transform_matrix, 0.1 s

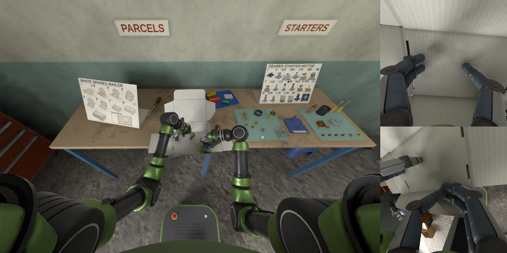R 482 -86 916, 13 39 -91, -15 -90 -41, 0, tips 0 -3 144, 12 6 146, -12 5 146. L 556 40 870, 10 2 -99, 2 -100 -1, 72, tips 0 45 145, 12 -43 147, -12 -44 146. Base. Head 0 53. Camera 105 -1 1590, 61 0 -79, 0 -100 0
right matrix: 0.981 -0.148 0.128 0.482 -0.187 -0.902 0.390 -0.086 0.058 -0.407 -0.912 0.916; gripper: 0.000; thumb: 0.000 -0.003 0.144; index: 0.012 0.006 0.146; middle: -0.012 0.005 0.146
left matrix: 0.994 0.021 0.104 0.556 0.019 -1.000 0.017 0.040 0.105 -0.015 -0.994 0.870; gripper: 0.072; thumb: 0.000 0.045 0.145; index: 0.012 -0.043 0.147; middle: -0.012 -0.044 0.146
base: 0.000 0.000 0.000
head: 0.000 0.919

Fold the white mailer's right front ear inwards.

right matrix: 0.981 -0.148 0.126 0.498 -0.187 -0.902 0.390 -0.104 0.056 -0.406 -0.912 0.948; index: 0.012 0.005 0.146; middle: -0.012 0.003 0.146
left matrix: 0.994 0.019 0.106 0.554 0.019 -1.000 0.002 0.040 0.106 0.000 -0.994 0.858; gripper: 0.074; thumb: 0.000 0.045 0.146; index: 0.012 -0.044 0.147; middle: -0.012 -0.047 0.148
